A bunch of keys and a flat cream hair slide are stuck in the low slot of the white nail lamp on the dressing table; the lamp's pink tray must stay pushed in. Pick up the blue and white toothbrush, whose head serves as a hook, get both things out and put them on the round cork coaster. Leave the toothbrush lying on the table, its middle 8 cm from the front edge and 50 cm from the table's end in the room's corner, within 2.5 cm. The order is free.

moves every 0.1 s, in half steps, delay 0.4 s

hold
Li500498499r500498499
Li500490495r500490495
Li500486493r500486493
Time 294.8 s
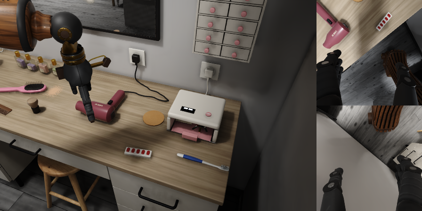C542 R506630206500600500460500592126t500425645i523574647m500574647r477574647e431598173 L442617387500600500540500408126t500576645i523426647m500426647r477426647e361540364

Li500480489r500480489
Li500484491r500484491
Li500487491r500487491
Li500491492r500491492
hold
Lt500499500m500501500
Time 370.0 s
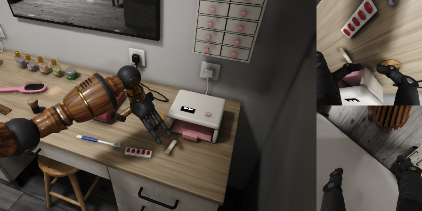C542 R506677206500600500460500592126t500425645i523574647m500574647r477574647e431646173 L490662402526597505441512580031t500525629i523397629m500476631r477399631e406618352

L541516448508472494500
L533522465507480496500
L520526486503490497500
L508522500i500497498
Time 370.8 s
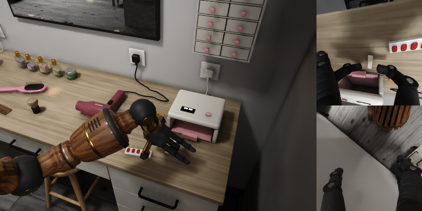C542 R506677206500600500460500592126t500425645i523574647m500574647r477574647e431646173 L504667381529593522417513554031t500525629i523401633m500476631r477399631e411632333

hold
hold
L503516505
L508532508500502500500
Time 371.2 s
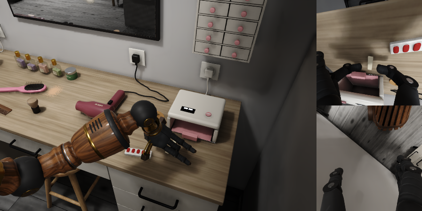C542 R506677206500600500460500592126t500425645i523574647m500574647r477574647e431646173 L504668381529593522417513554031t500525629i523398629m500476631r477399631e412633332

L510538509
L510534511
L506526508
L505518503
hold
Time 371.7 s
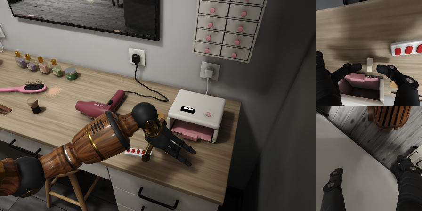C542 R506677206500600500460500592126t500425645i523574647m500574647r477574647e431646173 L505671382529593522417513554031t500525629i523397629m500476631r477399631e412633332

L500502500
hold
Lt500501501
Lt500497501m500504500r500498498
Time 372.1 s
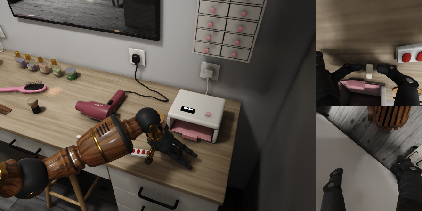C542 R506677206500600500460500592126t500425645i523574647m500574647r477574647e431646173 L506677384529593522417513555031t500525628i523397629m500476631r477399631e414633331

L500502500t500496501m500505500
Lm500505500
Lt500497501m500505500
Lt500497500m500505500
Lm500505500
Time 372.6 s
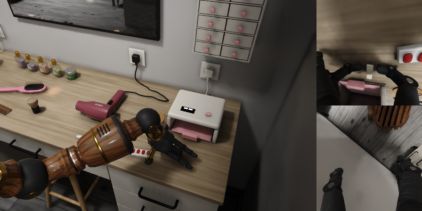C542 R506677206500600500460500592126t500425645i523574647m500574647r477574647e431646173 L506678384529593522417513555029t500524628i523397629m500478631r477400631e415633331

Lt500497500m500505500
Lt500497500m500505500
Lt500497501m500505500
Lt500501501m500501500
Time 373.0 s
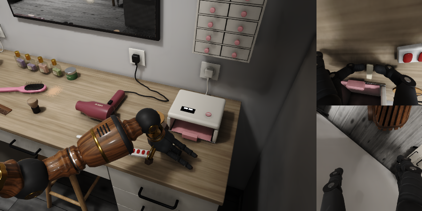C542 R506677206500600500460500592126t500425645i523574647m500574647r477574647e431646173 L506678384529593522417513555019t500520629i523397629m500484631r477400632e415633331

Lt500499499i500502502m500504497r500498498
Lt500497497i500505505m500507495r500501501
Lt500495497i500506505m500510494r500505504
Li500506505r500507505
Li500506505m500508497r500507505
Lt500497499i500506505m500504499r500507505
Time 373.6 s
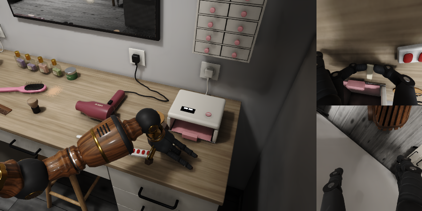C542 R506677206500600500460500592126t500425645i523574647m500574647r477574647e431646173 L507678384529593522417513555013t500518629i523397629m500488631r477400632e415633331

Li500507505m500503499r500507504
Li500503502r500505503
Lt500497499r500502501
L500498500i500501501m500505498r500503501
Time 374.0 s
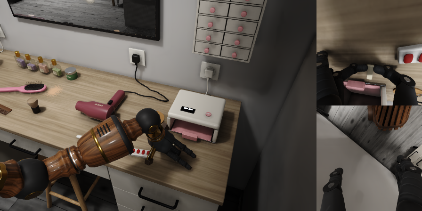C542 R506677206500600500460500592126t500425645i523574647m500574647r477574647e431646173 L507678384529593522417513555011t500518628i523404635m500489629r477407637e415633331

L499488496i500504502m500504498r500504502
L495476495500502500500i500503502
L485466503500512500500i500501500r500501501
L476464513500522500500i500501501
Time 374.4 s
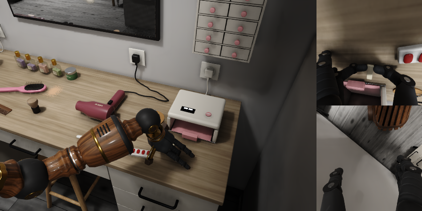C542 R506677206500600500460500592126t500425645i523574647m500574647r477574647e431646173 L507678384529593522417513555012t500518628i523409638m500489630r477413641e415633331

L468472523500528500500
L464482531500534500500
L465488537500536500500i500499499r500499499
L468490540500536500500i500497498m500505498r500500499
